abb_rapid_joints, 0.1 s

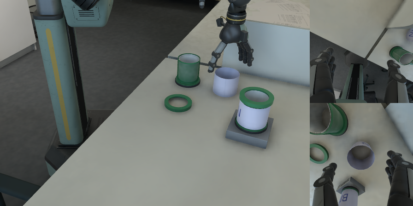R joints -44 140 33 95 -64 32 108, 557 -362 109, -1 0 -100, 89 45 -1, 126, tips 0 -72 145, 23 71 147, 0 71 147, -23 70 147. L joints 136 1 -111 88 -71 47 -93, 483 -47 235, 0 0 -100, 0 -100 0, 126, tips 0 76 145, 23 -74 147, 0 -74 147, -23 -74 147. Torso joints 555. Camera 306 -1345 622, 0 82 -57, 100 0 0
T_ROB_R: MoveAbsJ [-44.3,140.3,33.1,94.6,-64.0,31.5,107.9], vmax, fine, tool0;
T_ROB_R: g_MoveTo 125.5;
T_ROB_R: Set_thumb [0.0,-72.5,144.9];
T_ROB_R: Set_index [23.0,70.5,146.9];
T_ROB_R: Set_middle [0.0,70.7,146.9];
T_ROB_R: Set_ring [-23.0,70.4,146.7];
T_ROB_L: MoveAbsJ [136.1,0.7,-111.3,88.2,-71.3,46.6,-93.5], vmax, fine, tool0;
T_ROB_L: g_MoveTo 126.1;
T_ROB_L: Set_thumb [0.0,75.7,144.9];
T_ROB_L: Set_index [23.0,-74.0,146.6];
T_ROB_L: Set_middle [0.0,-74.0,146.6];
T_ROB_L: Set_ring [-23.0,-74.0,146.5];
Set_torso [554.7];

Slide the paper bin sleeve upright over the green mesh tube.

T_ROB_R: MoveAbsJ [-44.8,140.2,33.1,94.7,-63.6,31.0,108.1], vmax, fine, tool0;
T_ROB_R: g_MoveTo 124.2;
T_ROB_R: Set_thumb [0.0,-70.4,144.9];
T_ROB_R: Set_index [23.0,69.0,146.9];
T_ROB_R: Set_middle [0.0,69.2,146.9];
T_ROB_R: Set_ring [-23.0,68.8,146.7];
T_ROB_L: MoveAbsJ [136.1,0.6,-111.3,88.1,-71.3,46.6,-93.5], vmax, fine, tool0;
